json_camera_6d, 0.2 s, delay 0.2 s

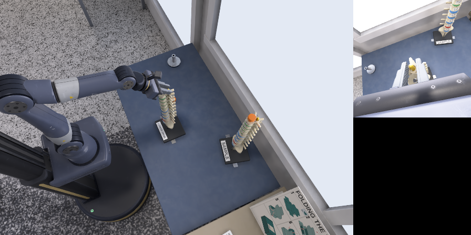R -39 -122 999, 66 9 75, 34 85 -41, 20. Base. Camera 1287, -3 -42 -91
{"arm": {"position": [-0.039, -0.122, 0.999], "rotation": [0.672, -0.522, -0.525, 0.342, 0.848, -0.405], "gripper": 0.020}, "base": [0.000, 0.000, 0.000]}

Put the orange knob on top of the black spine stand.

{"arm": {"position": [-0.034, -0.172, 1.003], "rotation": [0.671, -0.639, -0.376, 0.520, 0.767, -0.376], "gripper": 0.056}, "base": [0.000, 0.000, 0.000]}
